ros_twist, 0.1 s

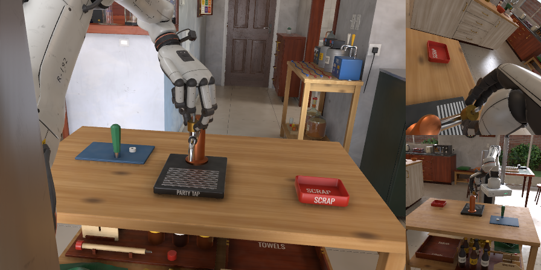R 541 -361 176, 0 -1 -100, -92 -40 0, 29, tips 21 41 177, 34 91 178, 9 93 178, -14 57 94, -31 55 85. Camera -264 -118 443, 89 -30 -34, -31 -95 3

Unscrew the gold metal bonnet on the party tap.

twist: {linear: {x: 0.002, y: 0.003, z: 0.006}, angular: {x: 0.00, y: 0.00, z: 0.00}}
gripper: {position: 0.014}
thumb: {thumb_x: 0.014, thumb_y: 0.053, thumb_z: -0.018}
index: {index_x: -0.003, index_y: -0.009, index_z: -0.008}
middle: {middle_x: -0.010, middle_y: -0.009, middle_z: -0.008}
ring: {ring_x: 0.000, ring_y: 0.000, ring_z: 0.000}
little: {little_x: 0.000, little_y: 0.000, little_z: 0.000}
